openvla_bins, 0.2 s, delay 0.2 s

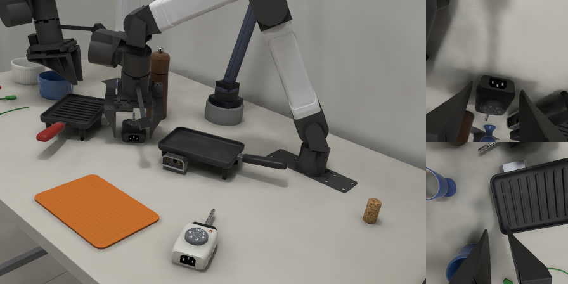R -331 -154 1110, 8 91 40, -12 41 -90, 30. L -179 -20 1024, -17 69 70, -98 -4 -20, 75. Camera 458, 12 -90 -42

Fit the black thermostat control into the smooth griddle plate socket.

128 128 128 128 128 128 101 133 115 121 130 105 108 255
